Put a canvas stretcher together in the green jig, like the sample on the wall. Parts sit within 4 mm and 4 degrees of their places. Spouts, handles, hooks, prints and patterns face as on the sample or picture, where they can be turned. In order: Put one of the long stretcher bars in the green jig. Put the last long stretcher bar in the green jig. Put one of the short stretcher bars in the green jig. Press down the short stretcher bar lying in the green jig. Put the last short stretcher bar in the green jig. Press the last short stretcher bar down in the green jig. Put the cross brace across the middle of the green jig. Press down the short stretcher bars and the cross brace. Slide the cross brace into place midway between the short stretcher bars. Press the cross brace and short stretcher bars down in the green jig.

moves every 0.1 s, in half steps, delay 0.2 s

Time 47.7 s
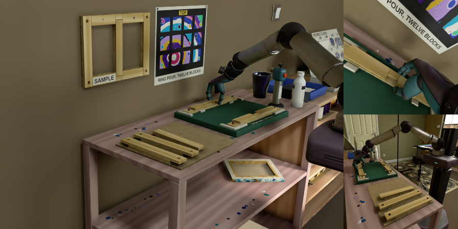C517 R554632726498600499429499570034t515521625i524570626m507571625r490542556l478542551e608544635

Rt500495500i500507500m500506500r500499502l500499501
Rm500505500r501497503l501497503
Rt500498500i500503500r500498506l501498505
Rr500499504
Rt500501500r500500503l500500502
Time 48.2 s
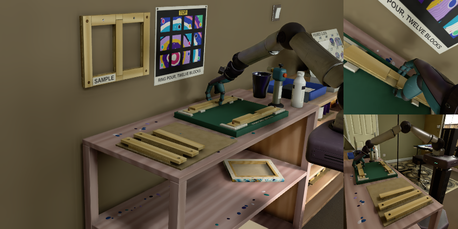C517 R554633726499600499429500570045t515516625i524576626m507576625r490541558l478540552e608544635

R501496498r500500502l500500502
R501486498r500500502
R501468498r500500502
R500450491500498500500r500500502l501500502
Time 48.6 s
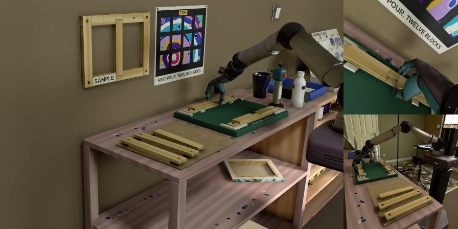C517 R554633726498600499429500570045t515517625i524577626m507577625r490540563l478539557e608544635

R492440479500494500500r500500502
R482442457500486500500
R468452433500478500500r500500501l500500501
R458466409500470500500
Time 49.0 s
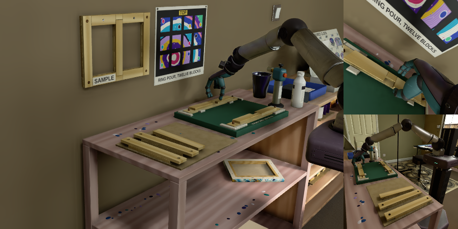C517 R553624723499600499427500568045t515517625i524577626m507577625r490540565l479539559e609538632

R449482389500464500500
R441492377500458500500
R439496372500456500500
R438498369500456500500
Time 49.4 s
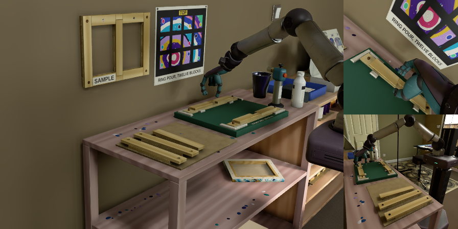C517 R545620707499600499415499553045t515517625i524577626m507577625r490540566l479539560e611529627

R441498368500456500500
R440498370500456500500e492474474
R440498370500456500500
R438498369500456500500
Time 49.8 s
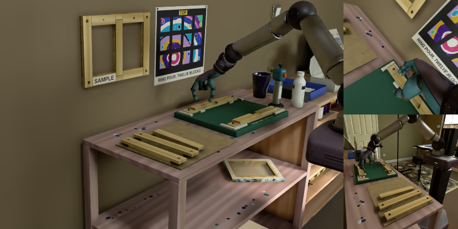C517 R534620686499600499405499530045t515517625i524577626m507577625r490540566l479539560e611524623

R438498369500456500500
R438498369500456500500
R440498370500456500500
R440498370500456500500
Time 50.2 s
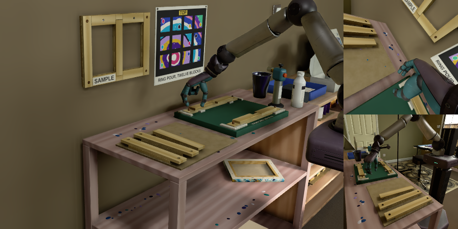C517 R523620664499600500400499505045t515517625i524577626m507577625r490540566l479539560e609521619

R440498370498456499500
R440500370498456499500
R440500370500456500500
R438498369499458502500
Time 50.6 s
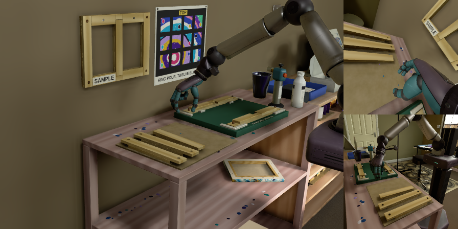C517 R513620643500600499402500480045t515517625i524577626m507577625r490540566l479539560e604521616

R440498370499458502500
R440498370500456500500e447518472
R439498372500456500500e442522468
R440504370500456500500
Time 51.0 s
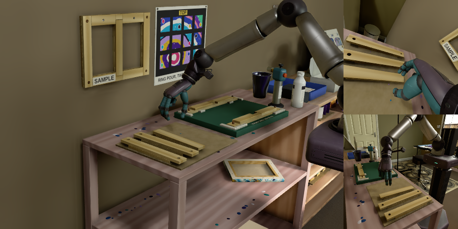C517 R503620622500600499410500456045t515517625i524577626m507577625r490540566l479539560e597523612

R440510370500456500500
R443524378500460500500
R449534389500464500500
R460540412499470502500
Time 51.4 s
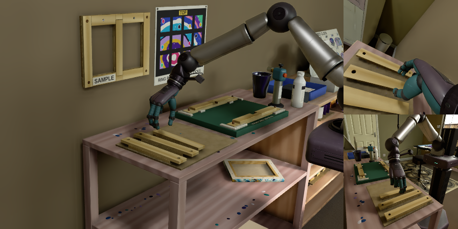C517 R492622601501600500424500435045t515517625i524577626m507577625r490540566l479539560e587528607

R472536435499478502500
R485526460499486502500
hold
R499504493
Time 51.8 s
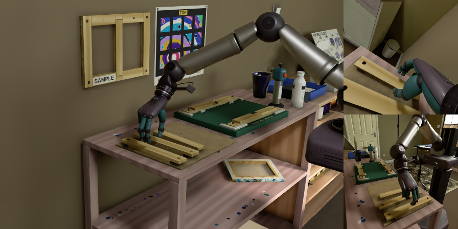C517 R486628588500600500434500425045t515517625i524577626m507577625r490540566l479539560e579535604

hold
hold
hold
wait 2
R505498502
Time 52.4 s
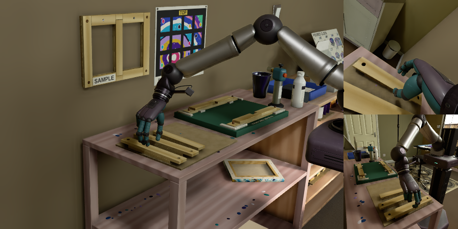C517 R485629587500600499435500424045t515517625i524577626m507577625r490540566l479539560e579536604

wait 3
R504498502
hold
hold
R502512501
R503528499500498500500
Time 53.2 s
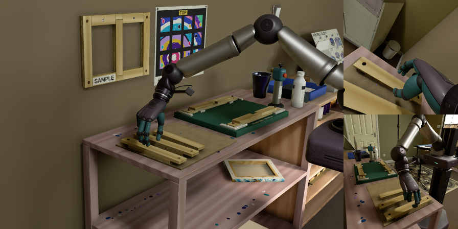C517 R486629588500600499435500424045t515517625i524577626m507577625r490540566l479539560e579535604

R503540499
R503540499t500505500i500495500m500495500
R502530501
R504520502t500505500i500494500m500495500
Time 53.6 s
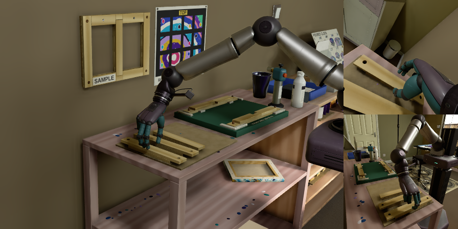C517 R486633587500600499435500424045t515517625i524577626m507577625r490540566l479539560e577539605

Rt500505500i500494500m500495500
Rt500499500i500499500m500495500
R504502500t501508498i499496499m499497499r500500499l500500499
Rt502518496i499492498m499493498r500500497l501500497
